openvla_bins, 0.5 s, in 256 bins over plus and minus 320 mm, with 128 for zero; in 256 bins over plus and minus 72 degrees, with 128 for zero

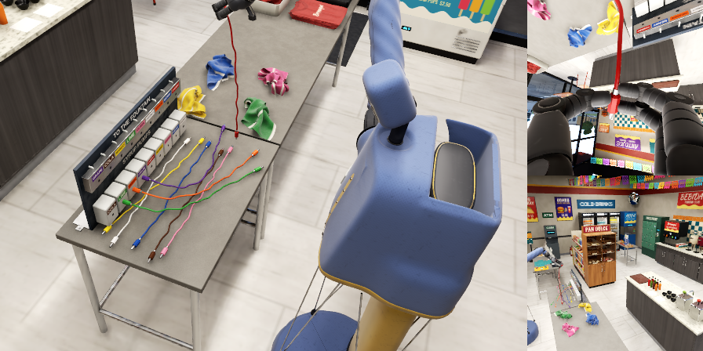R -147 -620 1846, -53 5 85, -75 43 -50, 8, tips 0 -17 157, 15 13 159, -15 14 160. Base. Camera 1547, 8 -70 -71

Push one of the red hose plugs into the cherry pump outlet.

108 176 74 127 126 124 0 128 128 128 128 128 128 128 128 128 128 128 128
